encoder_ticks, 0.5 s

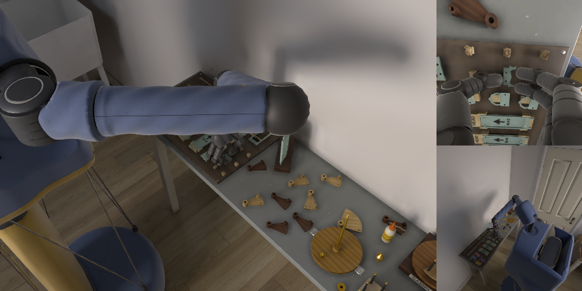R joints 93 40 -124 117 -61 -13 -22, 603 -220 820, 1 -1 -100, -99 -10 -1, 21, tips 0 -23 158, 15 21 160, -15 21 160. Torso joints 790. Base. Camera 58 -1063 2033, 34 56 -75, 82 -57 -5
3103,2505,637,3385,1359,1897,1795,21,0,-23,158,15,21,160,-15,21,160,790,0,0,2048

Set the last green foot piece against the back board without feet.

3102,2506,636,3384,1360,1896,1793,13,0,-19,158,15,16,160,-15,17,160,790,0,0,2048
